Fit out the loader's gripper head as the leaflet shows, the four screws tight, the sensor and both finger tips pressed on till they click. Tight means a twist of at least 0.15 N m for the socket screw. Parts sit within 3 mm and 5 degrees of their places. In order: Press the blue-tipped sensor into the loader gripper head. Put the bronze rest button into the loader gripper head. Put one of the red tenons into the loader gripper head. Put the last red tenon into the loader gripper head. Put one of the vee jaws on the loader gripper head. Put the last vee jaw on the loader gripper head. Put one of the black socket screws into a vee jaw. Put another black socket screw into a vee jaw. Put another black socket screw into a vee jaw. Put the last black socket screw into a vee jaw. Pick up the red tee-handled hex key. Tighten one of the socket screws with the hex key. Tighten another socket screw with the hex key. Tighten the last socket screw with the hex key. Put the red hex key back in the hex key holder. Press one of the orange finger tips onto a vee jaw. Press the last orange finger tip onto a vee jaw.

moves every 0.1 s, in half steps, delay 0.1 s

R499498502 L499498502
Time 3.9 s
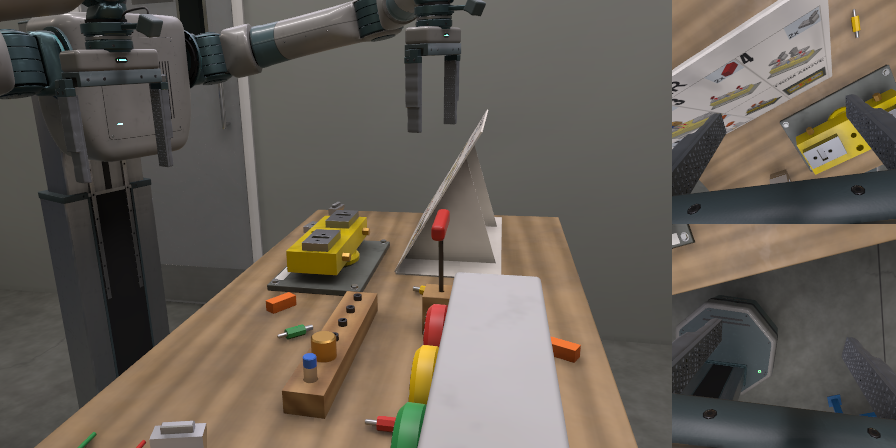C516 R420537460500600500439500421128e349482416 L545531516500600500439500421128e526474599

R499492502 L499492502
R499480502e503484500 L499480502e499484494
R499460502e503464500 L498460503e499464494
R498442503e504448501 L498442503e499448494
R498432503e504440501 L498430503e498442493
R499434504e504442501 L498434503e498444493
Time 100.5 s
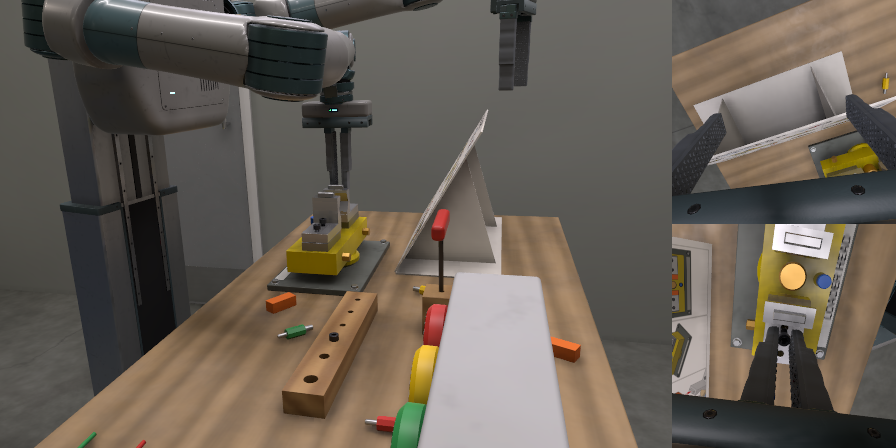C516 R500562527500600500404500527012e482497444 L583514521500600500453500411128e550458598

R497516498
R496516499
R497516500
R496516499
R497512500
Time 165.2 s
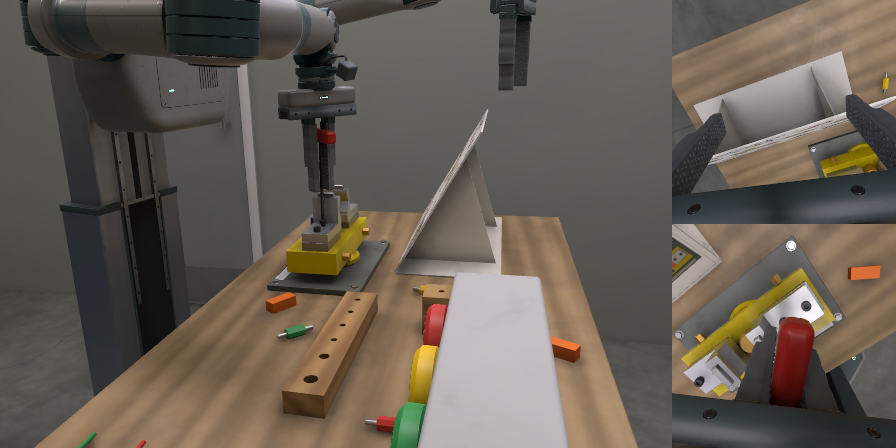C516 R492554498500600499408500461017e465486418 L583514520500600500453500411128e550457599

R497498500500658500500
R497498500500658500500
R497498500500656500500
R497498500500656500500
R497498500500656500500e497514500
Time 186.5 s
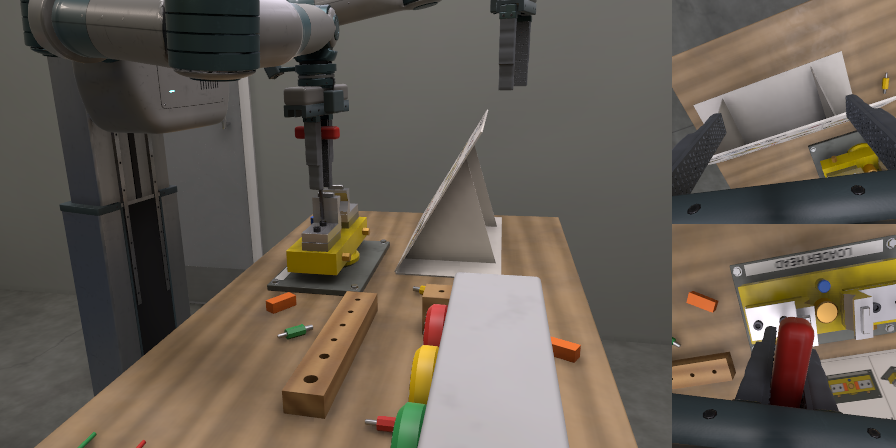C516 R492553498500600500547500588017e465489418 L583514520500600500453500411128e550458598

R497498500503342500500
R497498500502342501500e500484497
R497498500500342500500
R498498499500342500500
R497498500500342500500
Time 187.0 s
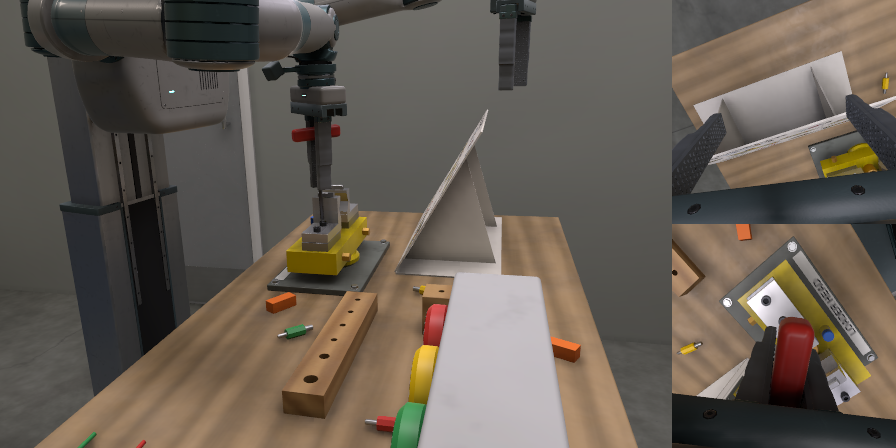C516 R492553498500600500445500584017e465486418 L583514520500600500453500411128e550458598

R497498500500342500500
R497500500500342500500e502486501
R497500500500342500500
R497498500500342500500
R497498500500342500500
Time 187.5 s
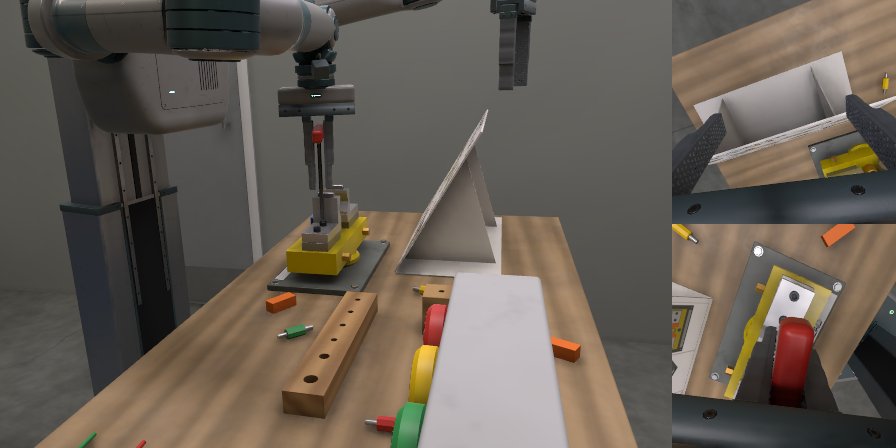C516 R492553498500600500402500482017e465484418 L583514520500600500453500411128e550458598

R498498499500342500500
R498498499500342500500e498486496
R498500499500350500500
R497500500500388500500
R497502500
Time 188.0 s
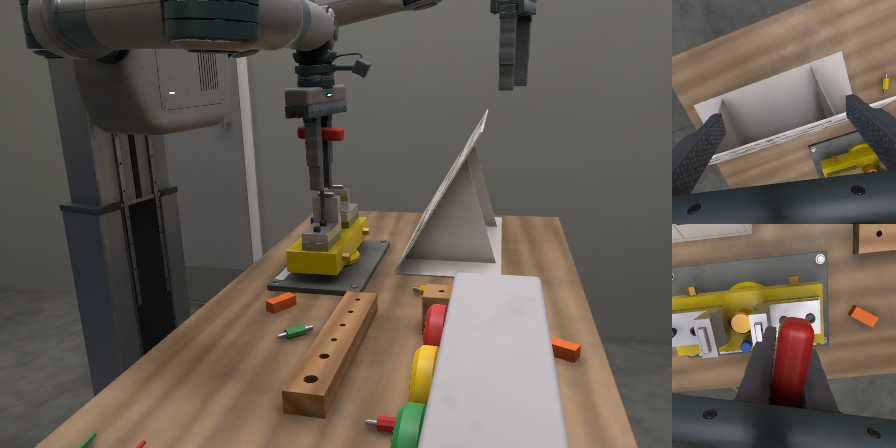C516 R492553498500600500458500409017e465482418 L583514520500600500453500411128e550458598

R497504500500478500500
R497508500500510500500
R497508500500554500500
R497506500500598500500
R497502500500630500500
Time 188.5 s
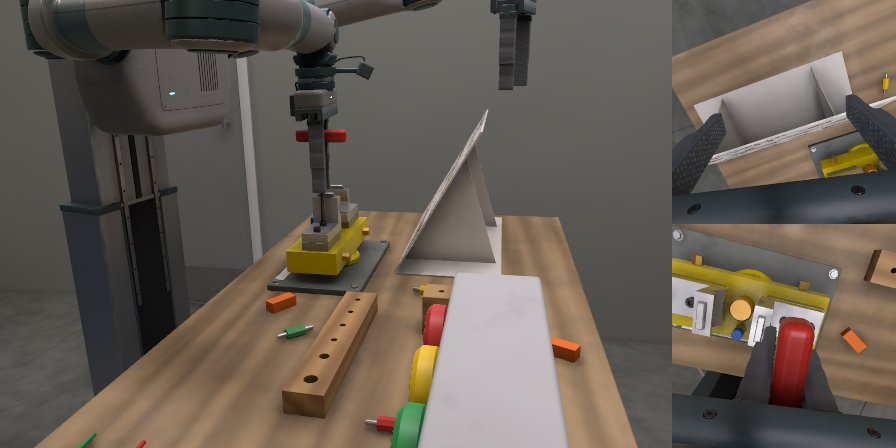C516 R492555498500600500476500403017e465482418 L583514520500600500453500411128e550458598

R497500500500646500500
R497500500500652500500
R497500500500654500500e497514498
R497500500500656500500
R497500500500656500500
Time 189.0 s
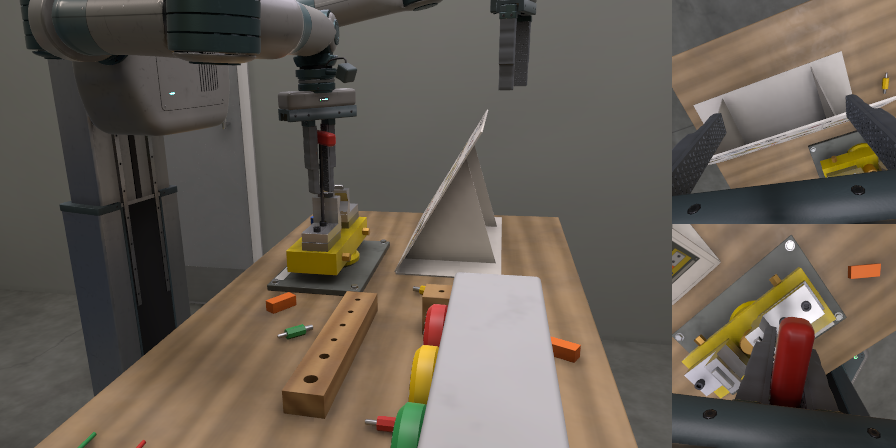C516 R492555498500600499404500472017e465486418 L583514520500600500453500411128e550458598

R497500500500656500500
R497500500500656500500
R497500500500656500500e495518496
R497500500500648500500
R497500500500610500500
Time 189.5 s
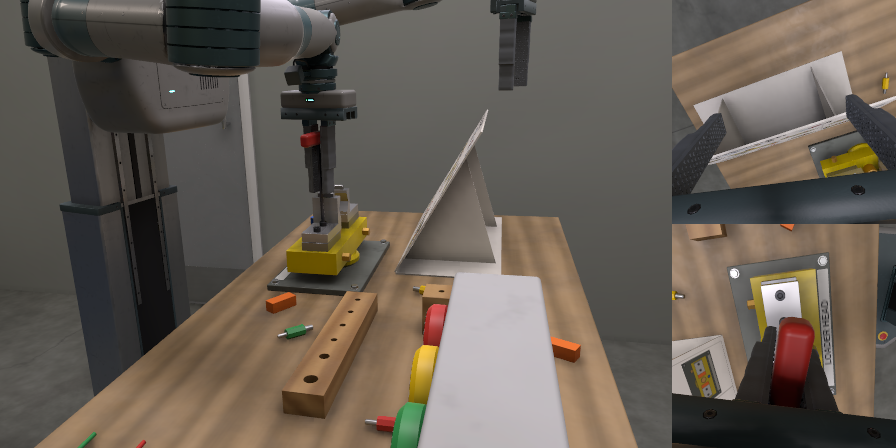C516 R492555498499600500422500562017e465489418 L583514520500600500453500411128e550458598

hold
hold
hold
hold
hold
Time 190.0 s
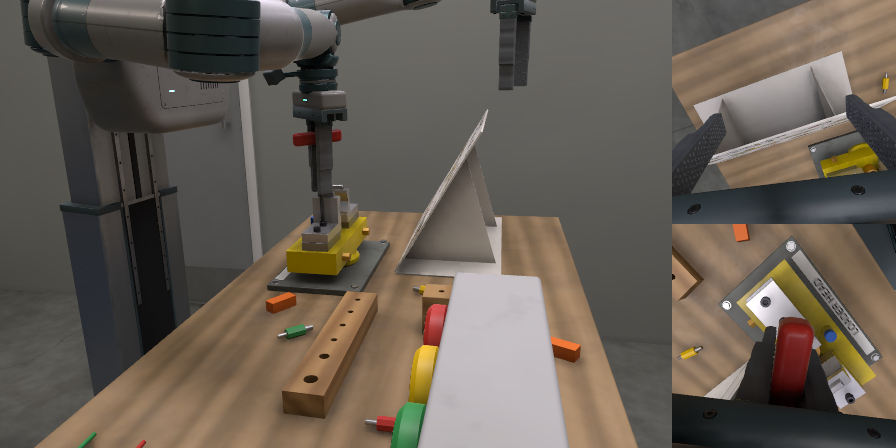C516 R492555498499600500458500591017e465490418 L583514520500600500453500411128e550458599

R497498500501496498500
R496492499501490498500
R496480499501488498500
R497464500
R496434502500492500500
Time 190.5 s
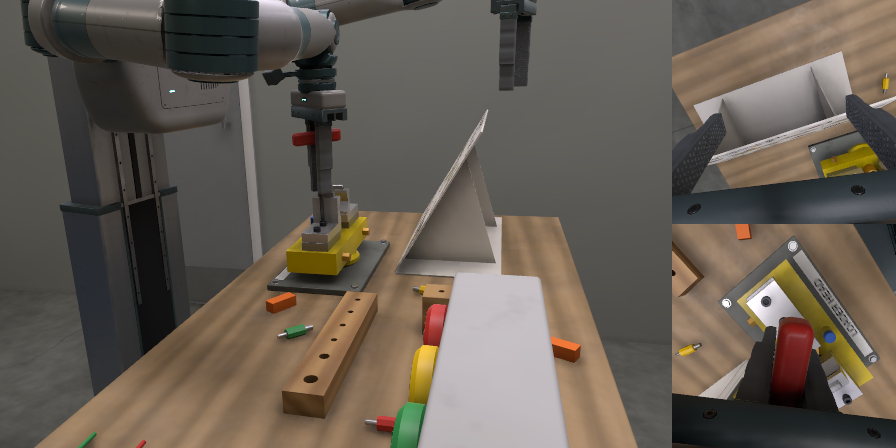C516 R492553498500600500454500589017e464489418 L583514520500600500453500411128e550458598

R498416503500486500500
R500412510500460500500
R502420517500428500500
R505442526499396502500e526462525
R508460533500376500500e527474530
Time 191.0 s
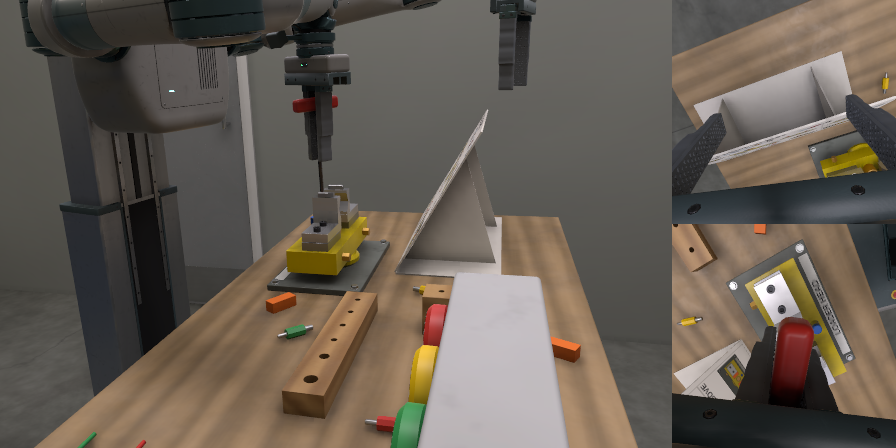C516 R492538500500600500428500570017e467479420 L583514520500600500453500411128e550458598

R508478539500362500500
R510490540500356500500
R509496542500354500500
R509498542501354498500
R509498542501354498500
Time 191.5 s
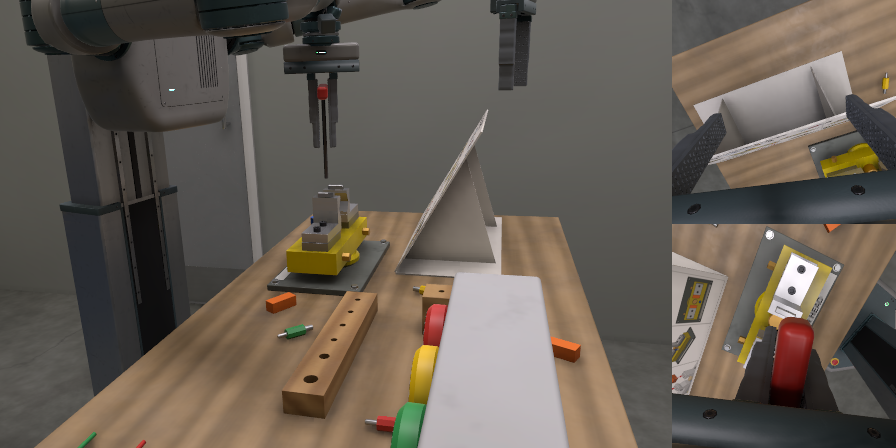C516 R495536508499600500402499481017e473478427 L583514520500600500453500411128e550457599

R509498542501354498500
R509498542501352498500
R509498542500352500500
R509498542500352500500
R510498540498354499500
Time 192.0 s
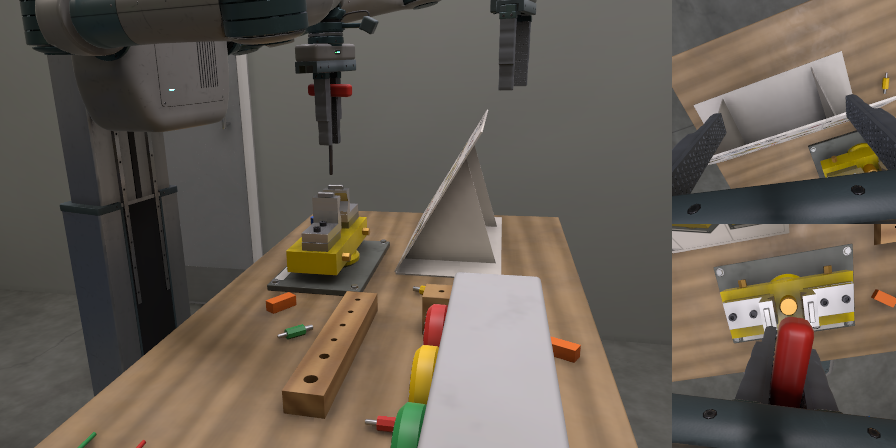C516 R497536515500600500453500412017e477479433 L583514521500600500453500411128e550457599

R510498540501354498500
R509500542501354498500
R508506539501360498500
R506516535501368498500
R504534528500384497500
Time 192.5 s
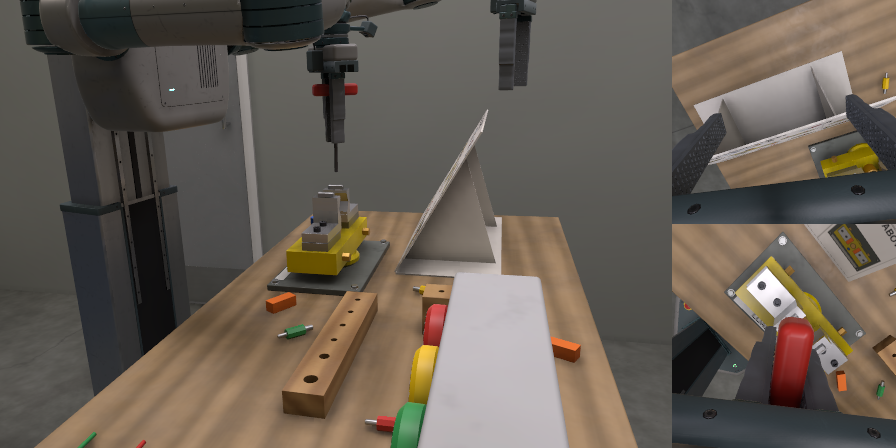C516 R499537523500600500547500412017e482481440 L583514521500600500453500411128e550457599

R503550522500404497500
R502562514500434500500
R500566507500462500500
R499556502
R497544500
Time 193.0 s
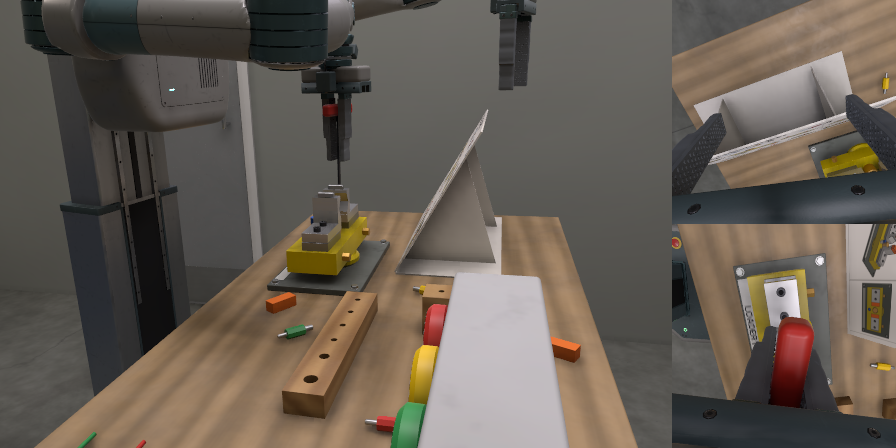C516 R500547527500600500585500448017e484487444 L583514521500600500453500411128e550457599

R497528500
R496518499
R496512499500506500500
R497510498500518500500
R498508499500558500500
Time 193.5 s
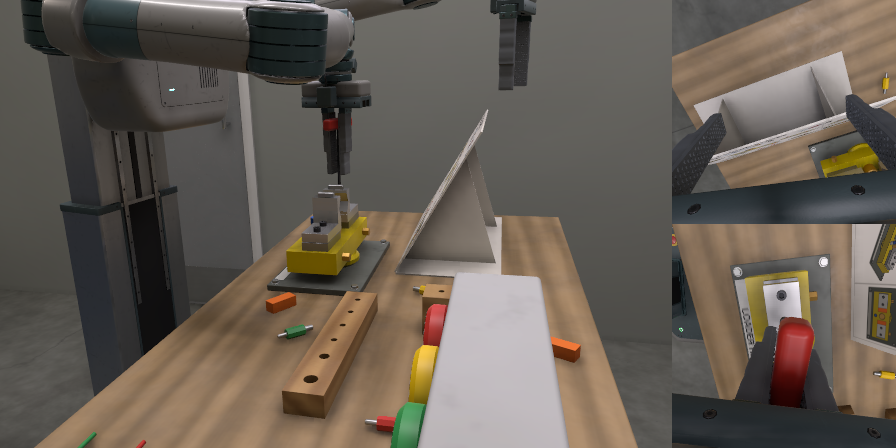C516 R500553527500600500585500447017e483492444 L583514521500600500453500411128e550457599

R498506499500600500500
R498506499500634500500
R498506499500650500500
R497506498500656500500
R496506499500658500500
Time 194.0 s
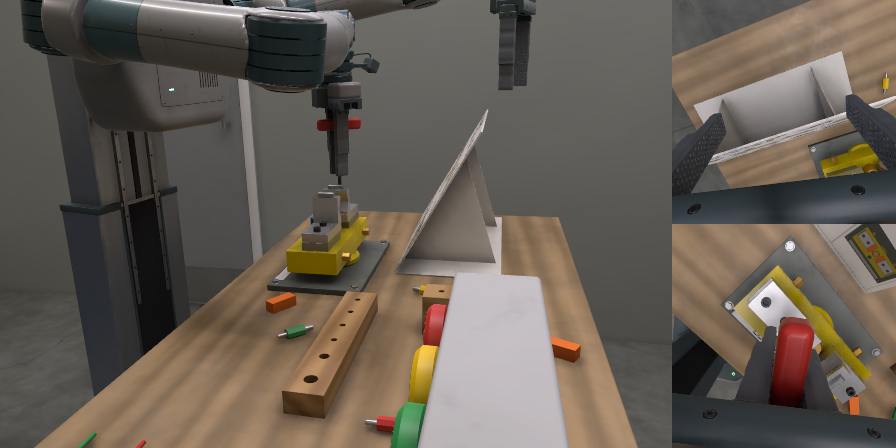C516 R500553527500600500520500402017e483495445 L583514521500600500453500411128e550457598

R496506499500658500500
R496506499500658500500
R496506499500658500500
R496506499500658500500
R496506499502658501500
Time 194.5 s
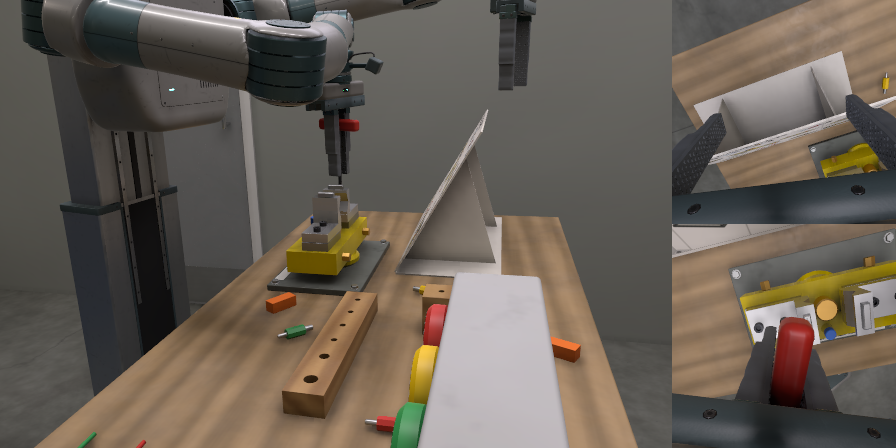C516 R500553527501600500431500427017e482498445 L583514521500600500453500411128e550457598

R496506499502658501500
R496506499502658501500
R494506501502658501500e493546510
R494506501502658501500
R496506502502658501500
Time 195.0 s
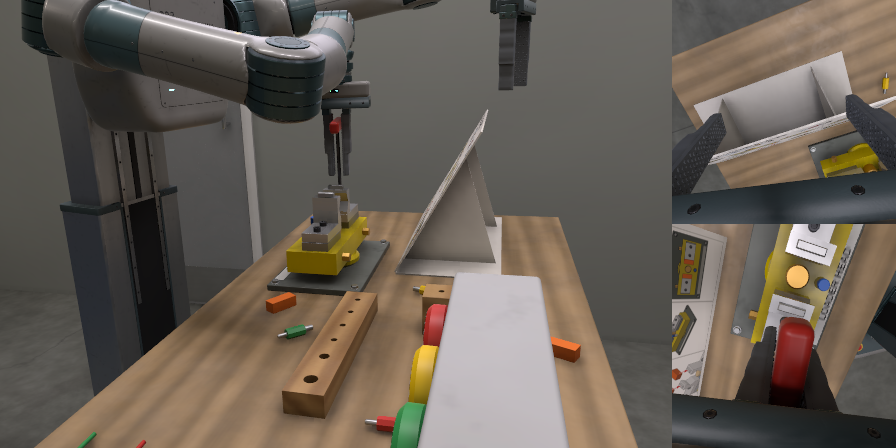C516 R500553526500600500403501524017e482504446 L583514521500600500453500411128e550457598

R496506502502658501500
R496506502502658501500
R496506502500658500500
R497506500500658500500
R496506499500658500500e488550516
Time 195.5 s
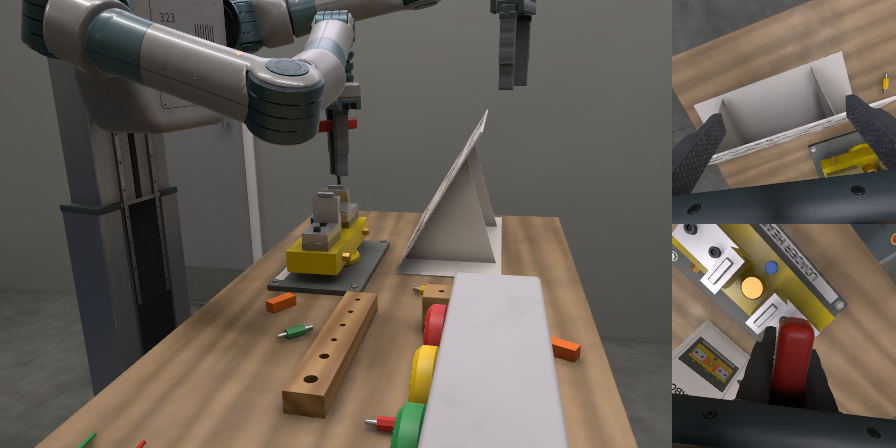C516 R500553527500600500474500597017e481511449 L583514521500600500453500411128e550458598

R496504499500658500500
R496500499500658500500
R496500499500658500500e491528508
R496500499502654501500e495514504
R496500499502618501500
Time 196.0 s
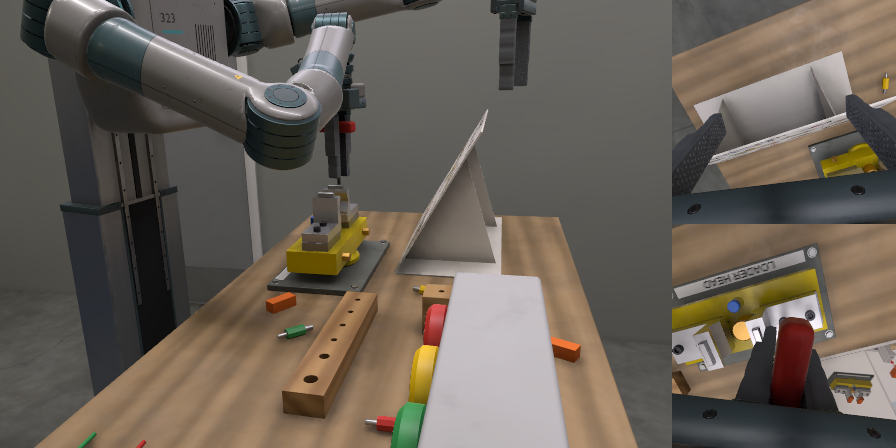C516 R500554527500600500579500561017e479520452 L583514520500600500453500411128e550458598

R497498500502572501500
hold
R496498502500512500500
hold
hold
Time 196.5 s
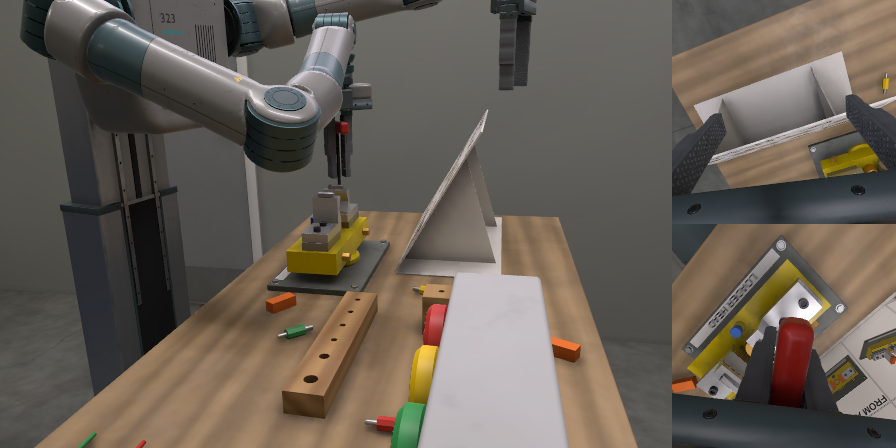C516 R500554527500600500594500533017e479521453 L583514520500600500453500411128e550458598

hold
R497492500503492500500e502484491
R497484500502478501500e508458479
R497482500502436501500e520396457
R497486500500394500500e528330443
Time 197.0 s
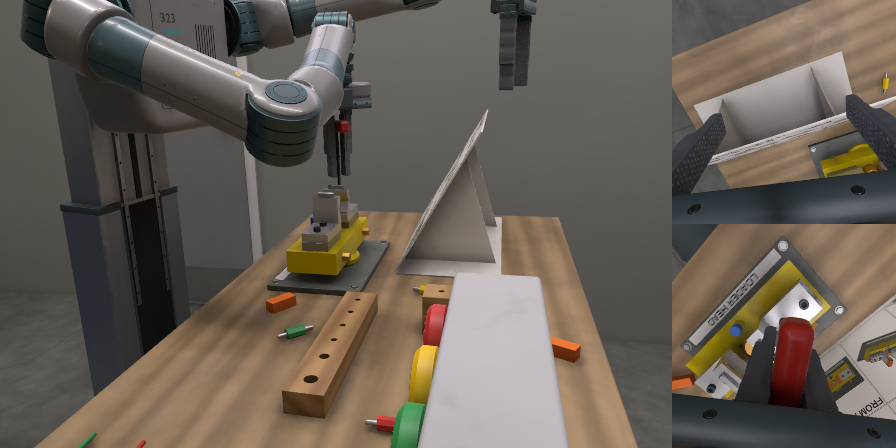C516 R500553527500600500590500544017e480515451 L583514520500600500453500411128e550458598

R497492498501362498500e525292444
R497494498502350501500e518320463
R496496495502346501500
R498496496502344501500
R498498496502344501500
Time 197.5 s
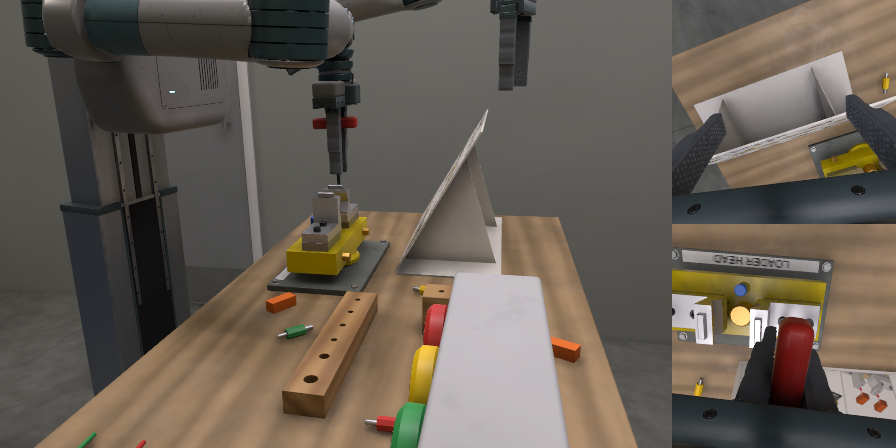C516 R500552527500600500514500599017e484486444 L583514521500600500454500411128e550458598

R497498498500344500500
R496498499500344500500
R497498500500344500500
R497498500500344500500
R498498499500344500500e500488500
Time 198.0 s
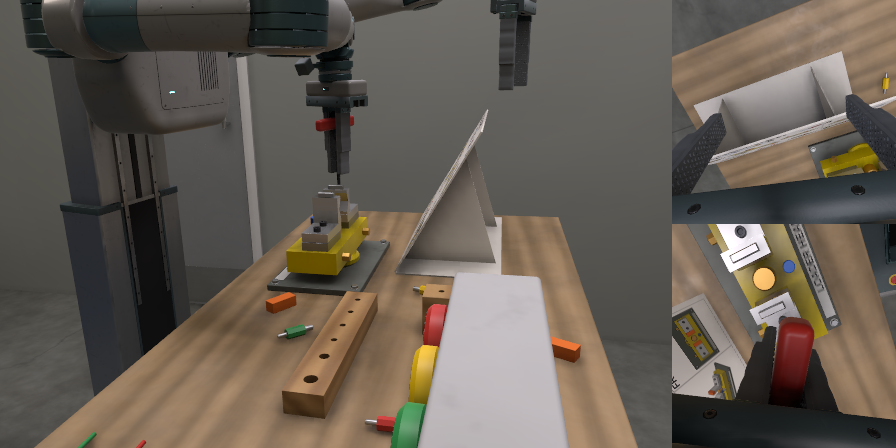C516 R500552527500600500427500569017e484484444 L583514521500600500453500411128e550458598

R498498499500344500500
R497498498500344500500
R496498499502344501500
R496498499502344501500
R497498500500344500500
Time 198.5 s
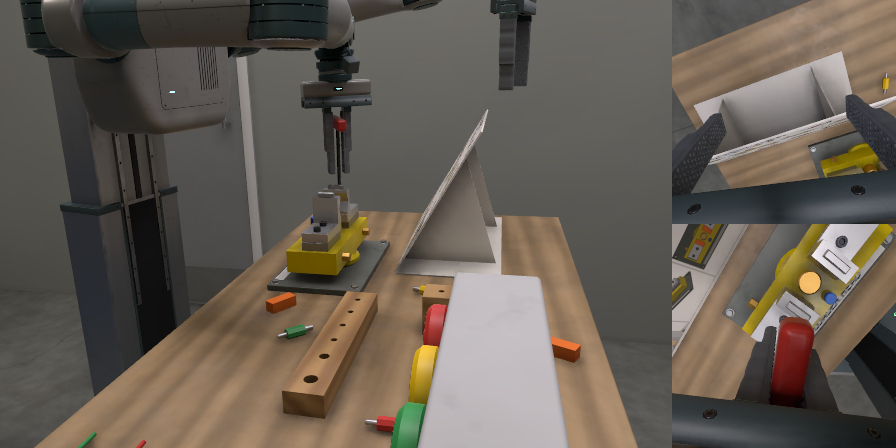C516 R500552527500600500408500461017e484481444 L583514521500600500453500411128e550458598

R498500499500344500500
R498500499500344500500e500490500
R498498499500344500500
R497498500500344500500
R497498500501342498500
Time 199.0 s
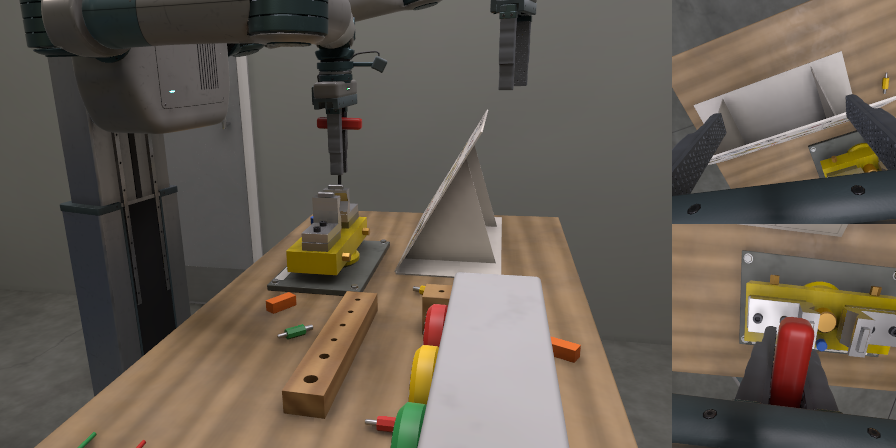C516 R500552527500600500479500402017e484480444 L583514521500600500453500411128e550458598

R496498499501342498500
R497498498501344498500
R497498498500350500500
R498504499498392499500
R497508500498448499500
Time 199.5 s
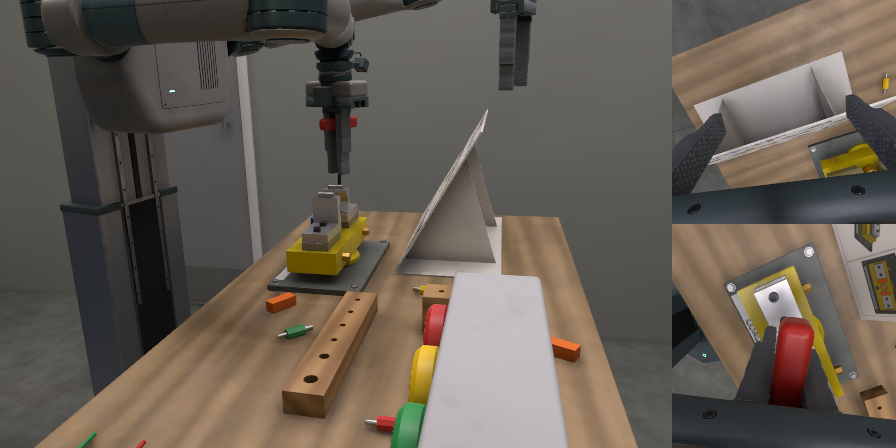C516 R500552527500600500574500432017e484479444 L583514521500600500453500411128e550458598

R497510500500522500500
R496506499500584500500
R496504499500626500500
R496502499500646500500e498508493
R496502499500654500500
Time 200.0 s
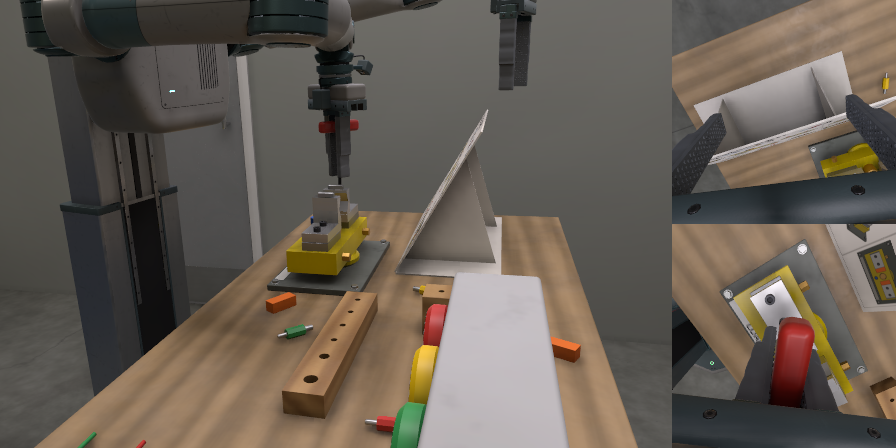C516 R500554527500600500550500414017e484480444 L583514521500600500453500411128e550458598

R496500499502656501500
R496500499502656501500
R496500499502656501500
R494500501500658500500
R496498502500658500500
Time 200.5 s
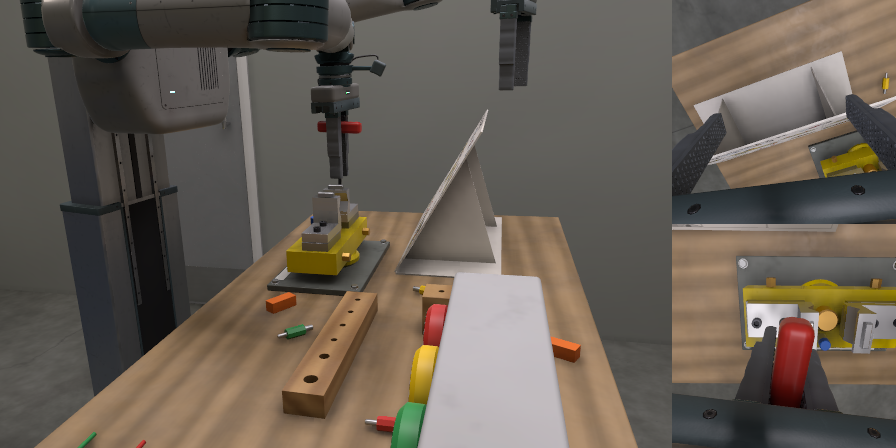C516 R500554526500600500450500413017e484482444 L583514520500600500453500411128e550458598

R496498502500658500500
R497498500503656500500
R497498500503656500500
R497498500503656500500
R497498500501658498500
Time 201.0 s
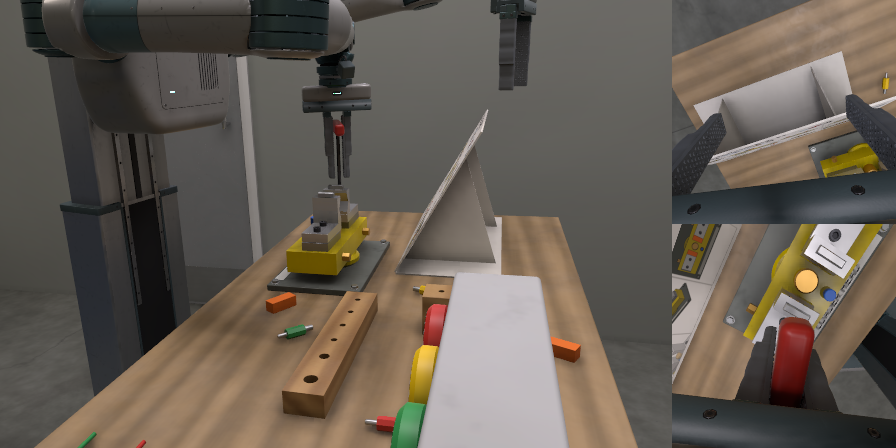C516 R500554526500600499401500512017e484485444 L583514520500600500453500411128e550458598

R497498500500658500500
R497498500500658500500
R497498500500656500500e496514495
R497498500501656498500
R497498500501656498500
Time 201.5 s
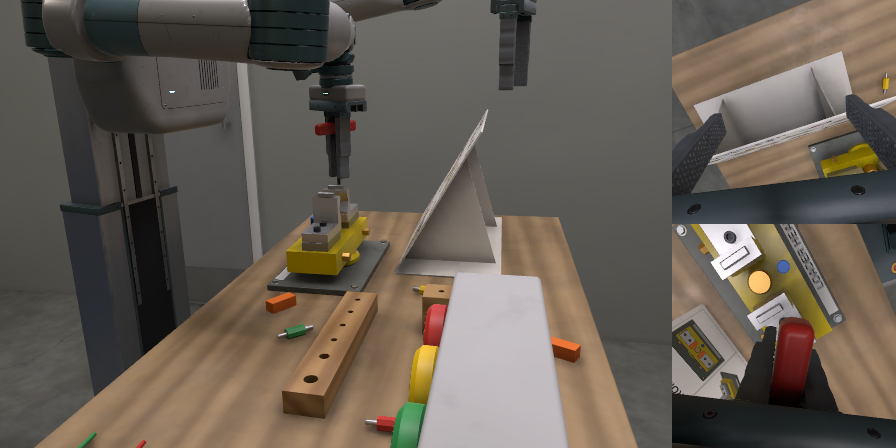C516 R500554527499600499453500588017e484488444 L583514521500600500453500411128e550458598

R497498500501658498500
R497498500500658500500
R497498500500658500500
R497498500500656500500
R497498500501656498500
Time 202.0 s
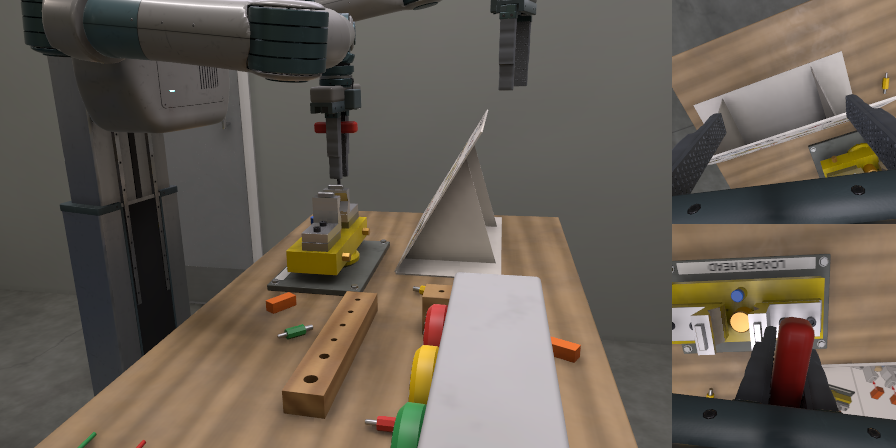C516 R500554527500600500563501578017e483492444 L583514521500600500453500411128e550457599

R497498500501622498500e497514498
R497498500501578498500
hold
hold
hold
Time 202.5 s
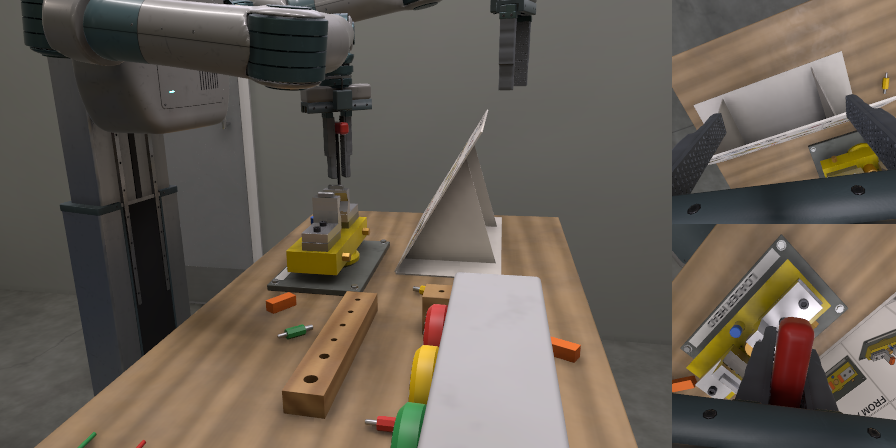C516 R500554527500600500594500534017e483493444 L583514521500600500453500411128e550458599

hold
R497492500502492501500
R497484500502478501500e501478496
R497482500502438501500e504448495
R497486500501398498500e502448491
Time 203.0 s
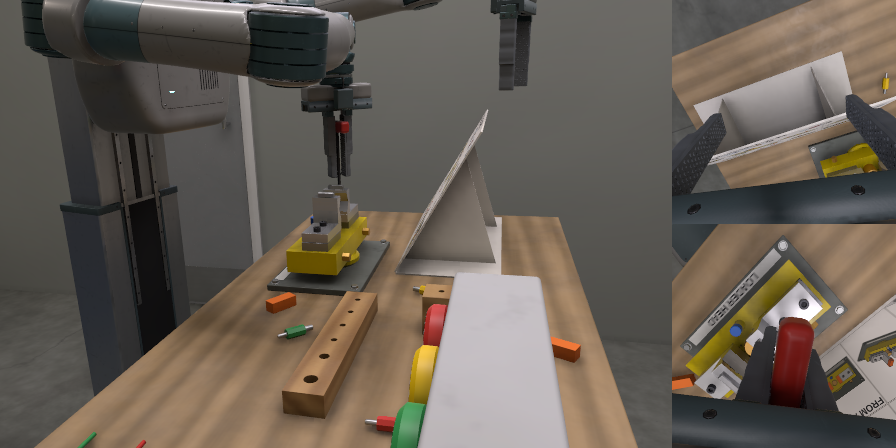C516 R500553527500600500592500539017e483493444 L583514520500600500453500411128e550458598

R496492499501366498500e500456493
R496496499500352500500e499476492
R497498498500348500500
R497498498500346500500
R497498500500344500500
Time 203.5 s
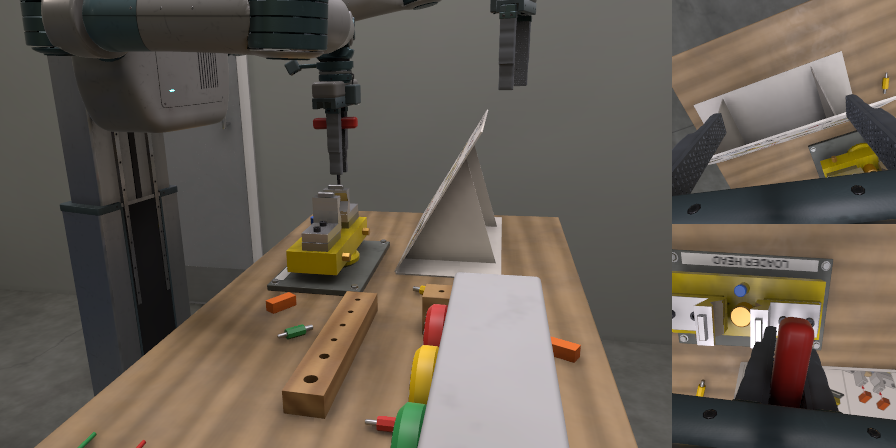C516 R500552527500600500527500596017e484485444 L583514521500600500453500411128e550457598

R497498500500344500500
R496498499500344500500
R497498498500344500500
R497498498500344500500
R497498498500344500500
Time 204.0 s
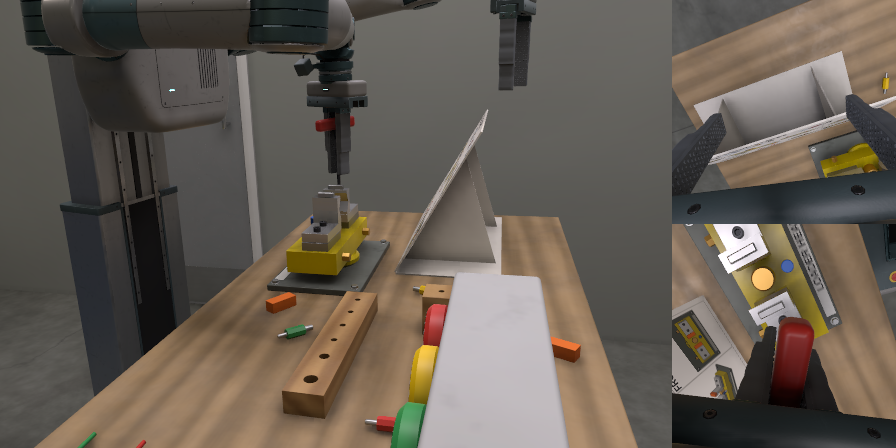C516 R500552527500600500429500571017e484483444 L583514521500600500453500411128e550457599

R497498500500344500500
R497498500502342501500
R497498500502342501500
R498498499500344500500
R498498499500344500500
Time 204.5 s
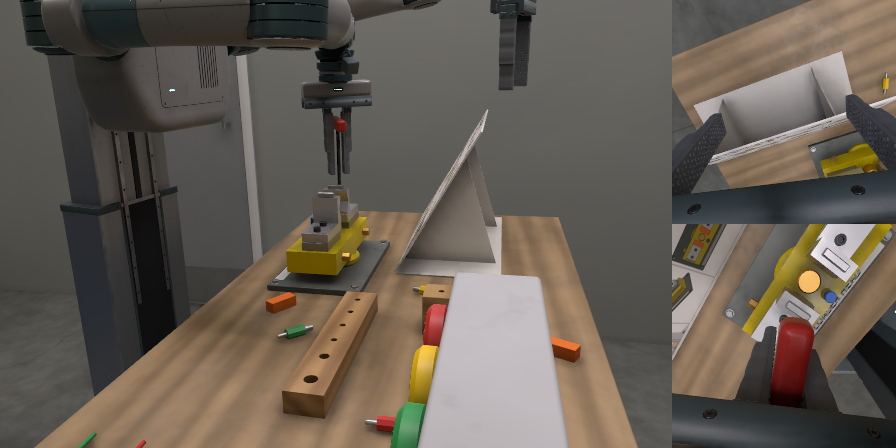C516 R500552527500600500404500472017e484481444 L583514521500600500453500411128e550457599

R497498498500344500500
R496498499500344500500
R497498500500344500500e500490497
R497498500500344500500
R497498500500344500500
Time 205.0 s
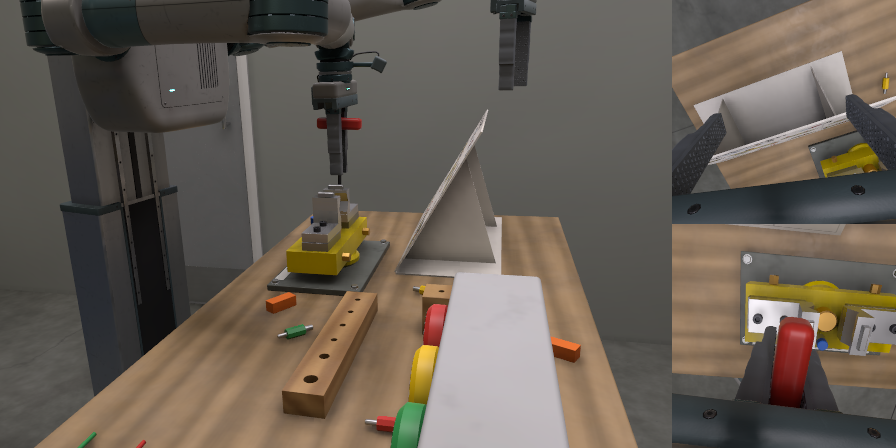C516 R500553527500600500477500403017e484480444 L583514521500600500453500411128e550457599

R498498499500344500500
R498500499500342500500
R497500498501346498500
R496504499501386498500
R496508499501440498500
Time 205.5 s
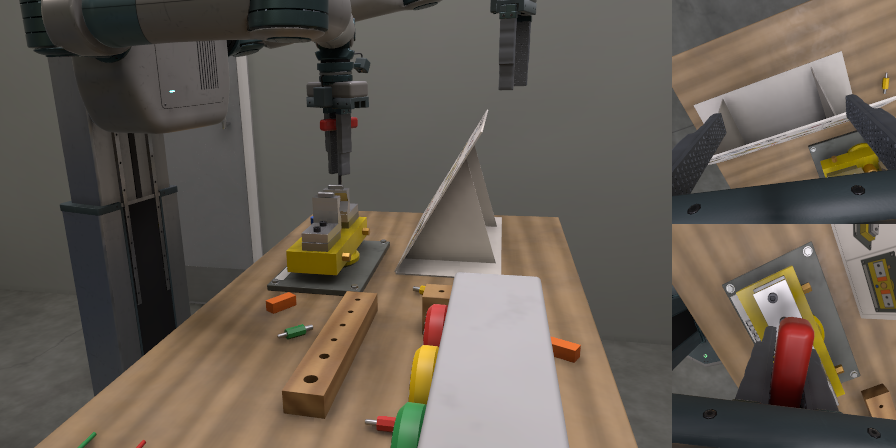C516 R500553527500600500578500437017e484479444 L583514521500600500453500411128e550458598

R497508500500516500500e500506500
R498506499500580500500e500506503
R497504500500624500500
R497502500500646500500
R497500500501654498500
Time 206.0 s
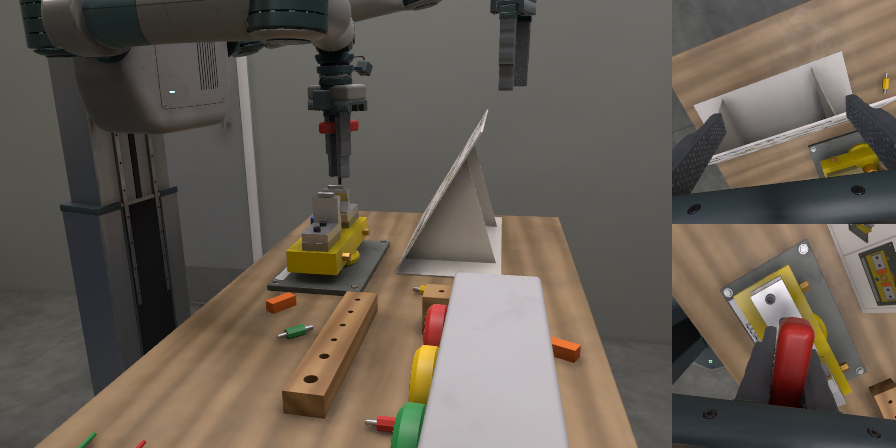C516 R500554527500600499543499410017e484480444 L583514521500600500453500411128e550458598

R497500500501656498500
R497500500501656498500
R497500500503656500500
R497500500503656500500
R496500499503658500500
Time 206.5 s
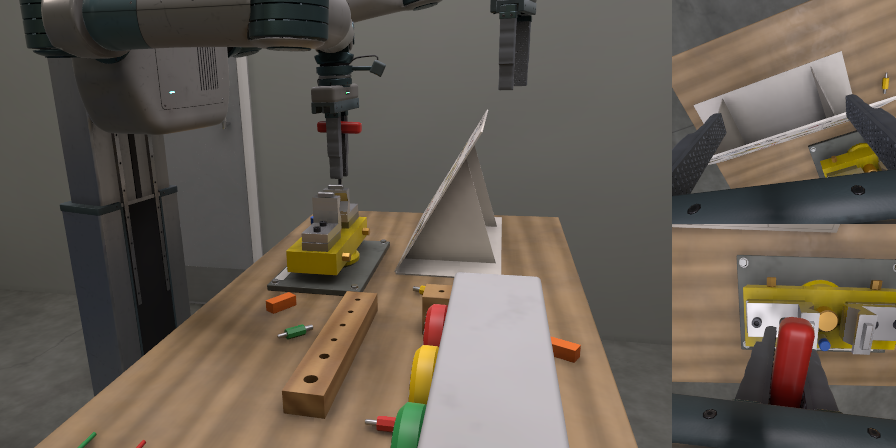C516 R500554527500600499451500413017e484482444 L583514521500600500453500411128e550458598

R496500499500658500500
R496500499500658500500
R497500500500656500500e498510496
R497500500500656500500
R497500500501656498500
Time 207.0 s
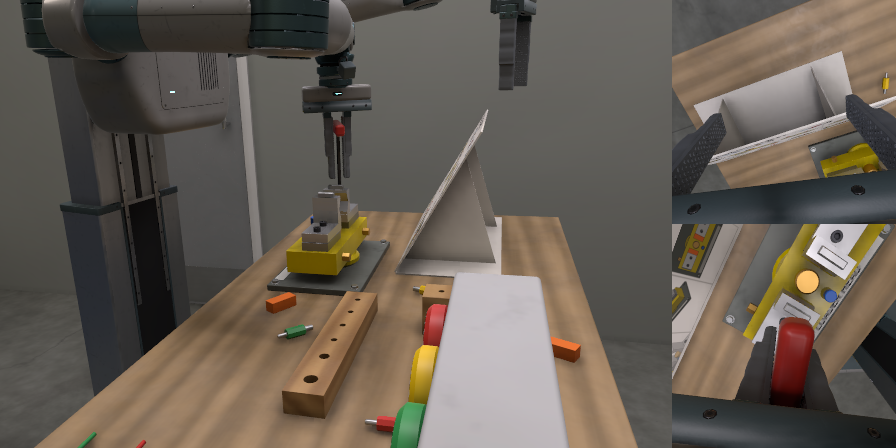C516 R500555526500600499400500500017e484484444 L583514521500600500453500411128e550458598

R497500500501658498500
R497500500501658498500
R497498500503658500500
R497498500501656498500
R497498500501656498500
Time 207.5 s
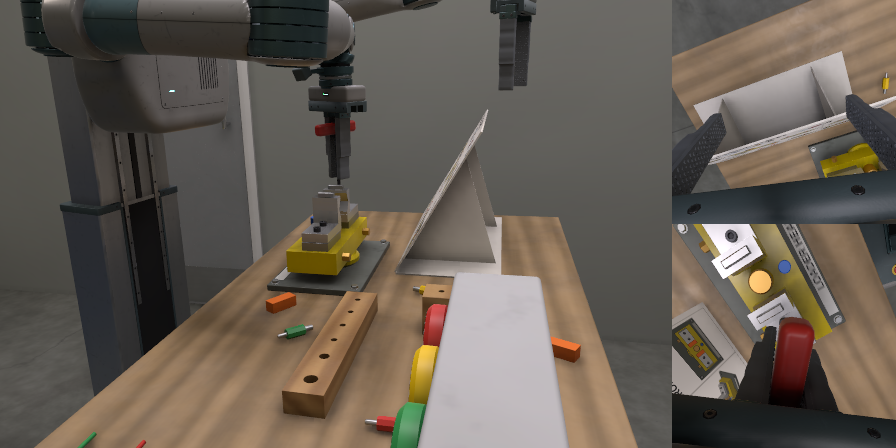C516 R500555526500600500461500592017e484488444 L583514520500600500453500411128e550458598

R497498500500656500500
R497498500500658500500e497518498
R497498500501658498500
R497498500501658498500
R497498500501656498500
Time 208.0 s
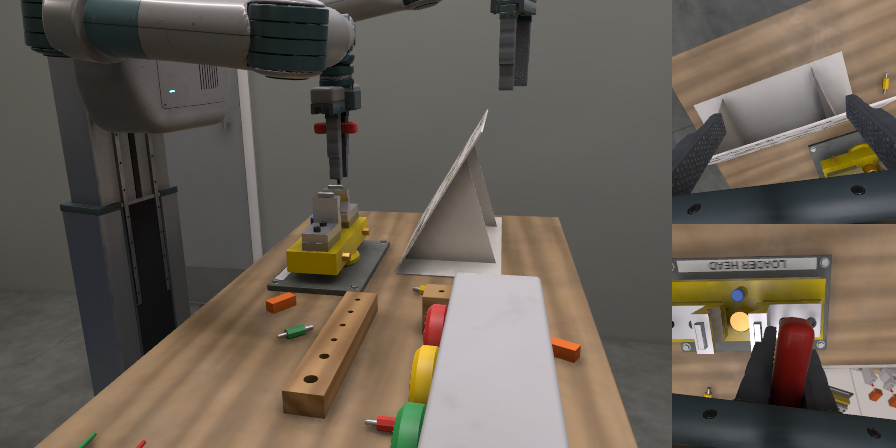C516 R500555527500600500562500579017e483491444 L583514521500600500453500411128e550458599

R497498500500628500500
R497498500500582500500
hold
hold
hold
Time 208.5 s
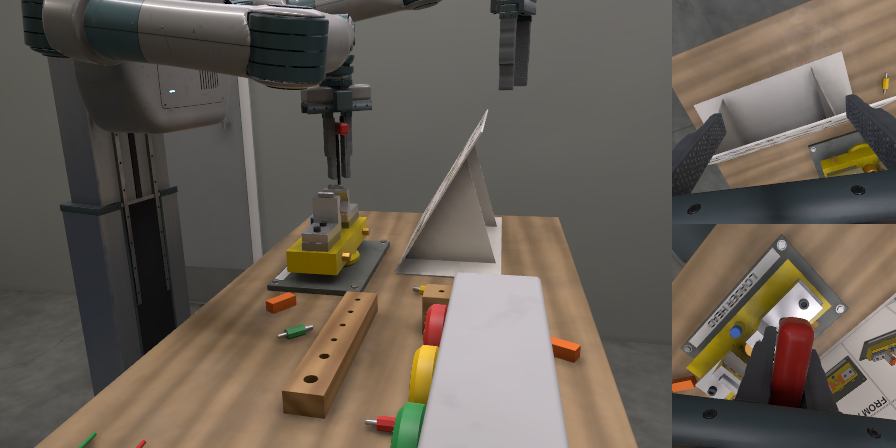C516 R500555527500600499594500534017e483493445 L583514521500600500453500411128e550458599

hold
R497498500503498500500
R497492500503492500500
R497484500503478500500e501472496
R497482500500440500500e505442496
R497486500500398500500e503442492
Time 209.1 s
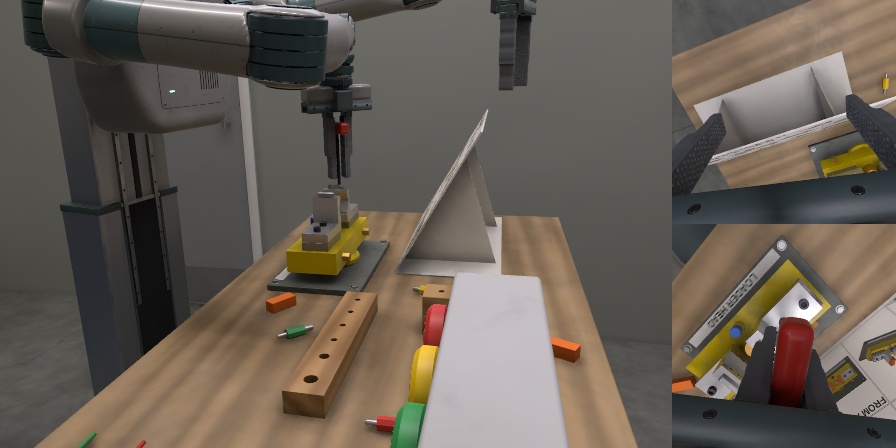C516 R500554527500600500592500539017e483490444 L583514520500600500453500411128e550458598

R496492499500366500500e503458500
R496496499502352501500e499476494
R497498498500346500500
R497498498501346498500
R497498500501344498500
